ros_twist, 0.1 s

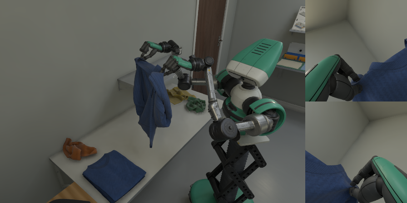R 604 -159 738, 78 27 -57, 54 18 82, 0, tips 14 31 124, 18 44 123, 6 45 63, -10 43 56, -22 42 51. L 522 67 739, 82 8 -56, -56 -5 -83, 0, tips 13 -34 124, 17 -50 125, 6 -45 63, -10 -43 56, -22 -42 51. Base. Camera 699 1008 1170, -11 -84 -53, -99 15 -2

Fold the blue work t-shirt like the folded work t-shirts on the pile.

right_twist: {linear: {x: 0.000, y: 0.000, z: 0.000}, angular: {x: 0.00, y: 0.00, z: 0.00}}
right_gripper: {position: 0.000}
right_thumb: {thumb_x: 0.000, thumb_y: 0.000, thumb_z: 0.000}
right_index: {index_x: 0.000, index_y: 0.000, index_z: 0.000}
right_middle: {middle_x: 0.000, middle_y: 0.000, middle_z: 0.000}
right_ring: {ring_x: 0.000, ring_y: 0.000, ring_z: 0.000}
right_little: {little_x: 0.000, little_y: 0.000, little_z: 0.000}
left_twist: {linear: {x: 0.000, y: 0.000, z: 0.000}, angular: {x: 0.00, y: 0.00, z: 0.00}}
left_gripper: {position: 0.000}
left_thumb: {thumb_x: 0.000, thumb_y: 0.000, thumb_z: 0.000}
left_index: {index_x: 0.000, index_y: 0.000, index_z: 0.000}
left_middle: {middle_x: 0.000, middle_y: 0.000, middle_z: 0.000}
left_ring: {ring_x: 0.000, ring_y: 0.000, ring_z: 0.000}
left_little: {little_x: 0.000, little_y: 0.000, little_z: 0.000}
cmd_vel: {linear: {x: -0.083, y: -0.130}, angular: {z: 0.20}}
